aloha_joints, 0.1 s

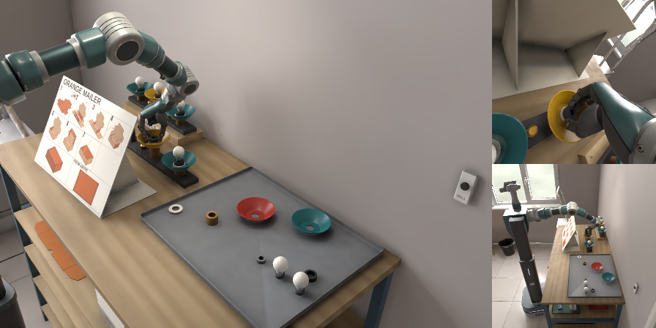R joints 47 112 -114 59 5 70 52, 97 -682 95, 0 1 -100, 86 52 0, 23, tips 16 28 124, 24 66 125, 6 65 125, -10 42 56, -22 41 51. Torso joints 790. Base. Camera -927 173 787, 51 -68 -52, -79 -62 3
[0.822, 1.954, -1.989, 1.037, 0.092, 1.225, 0.903, 0.24, 0.016, 0.028, 0.124, 0.024, 0.066, 0.125, 0.006, 0.065, 0.125, -0.010, 0.042, 0.056, -0.022, 0.041, 0.051, 0.790, 0.000, 0.000, 0.000]

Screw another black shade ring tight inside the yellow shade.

[0.797, 2.090, -1.982, 1.293, 0.263, 0.863, 1.127, 0.08, 0.017, 0.046, 0.118, 0.022, 0.055, 0.122, 0.006, 0.057, 0.122, -0.010, 0.043, 0.056, -0.021, 0.041, 0.051, 0.790, 0.000, 0.000, 0.000]
